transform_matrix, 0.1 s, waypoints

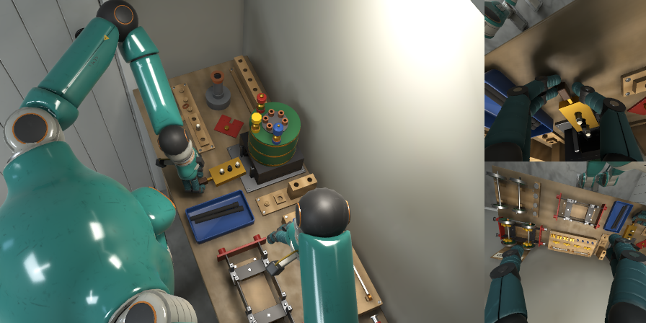R 295 -302 405, 1 -1 -100, 0 100 -1, 126, tips 0 -75 146, 12 74 147, -12 74 147. L 340 121 19, 19 -8 -98, 68 73 7, 18, tips 0 19 145, 12 -15 145, -12 -18 146. Base. Camera 30 -445 1277, 31 38 -87, 80 -61 2
right matrix: -1.000 -0.001 0.007 0.295 -0.001 1.000 -0.005 -0.302 -0.007 -0.005 -1.000 0.405; gripper: 0.126; thumb: 0.000 -0.075 0.146; index: 0.012 0.074 0.147; middle: -0.012 0.074 0.147
left matrix: -0.713 0.676 0.189 0.340 0.674 0.734 -0.083 0.121 -0.195 0.068 -0.979 0.019; gripper: 0.018; thumb: 0.000 0.019 0.145; index: 0.012 -0.015 0.145; middle: -0.012 -0.018 0.146
base: 0.000 0.000 0.000

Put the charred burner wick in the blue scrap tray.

right matrix: -1.000 0.000 0.003 0.294 0.000 1.000 0.001 -0.302 -0.003 0.001 -1.000 0.404
left matrix: -0.721 0.668 0.183 0.340 0.666 0.741 -0.081 0.121 -0.190 0.064 -0.980 0.019; gripper: 0.022; index: 0.012 -0.023 0.147
